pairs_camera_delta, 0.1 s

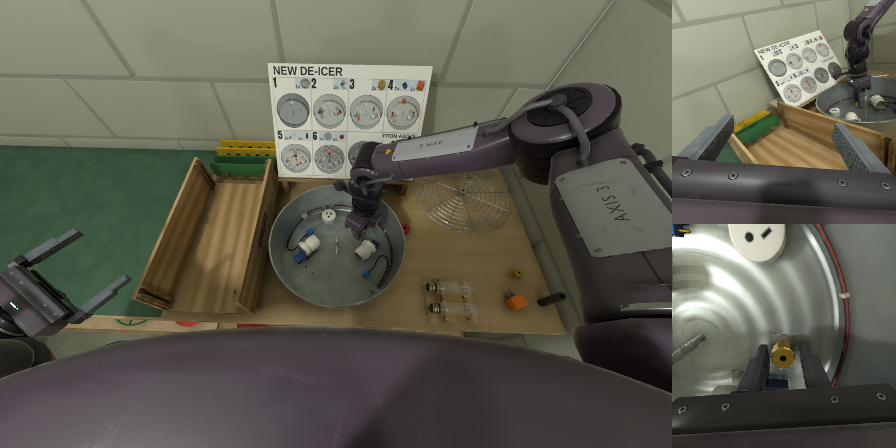R 74 20 752, 0 51 86, 59 -69 42, 34. L -425 62 445, 60 -65 47, 74 68 0, 110. Base. Camera 683, 0 -51 -86

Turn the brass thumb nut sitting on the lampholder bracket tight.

R: position x=-1 y=-1 z=+0 rotation rx=+0.5 ry=-13.5 rz=-22.8 | L: position x=+0 y=+0 z=+0 rotation rx=+0.0 ry=-0.1 rz=+0.0 | base forward=+0 left=+0 turn_left=+0.0
